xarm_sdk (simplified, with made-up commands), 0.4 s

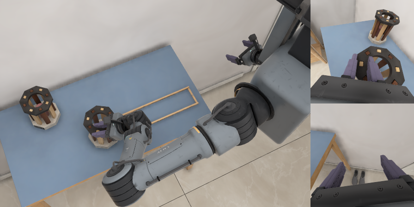R 317 -263 127, 77 -14 -62, -6 -99 15, 94. L 448 449 165, 63 51 -59, 63 -78 0, 28. Base. Camera -79 687 1493, 30 -33 -90, -70 -71 2
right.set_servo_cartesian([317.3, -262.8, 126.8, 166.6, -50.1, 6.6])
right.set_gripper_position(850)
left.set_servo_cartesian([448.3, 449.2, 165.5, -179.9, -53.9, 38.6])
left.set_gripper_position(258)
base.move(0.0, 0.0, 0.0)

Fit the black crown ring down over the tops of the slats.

right.set_servo_cartesian([316.9, -263.2, 126.9, 166.6, -50.1, 6.6])
left.set_servo_cartesian([447.1, 449.7, 163.7, -179.9, -53.8, 38.7])
left.set_gripper_position(731)
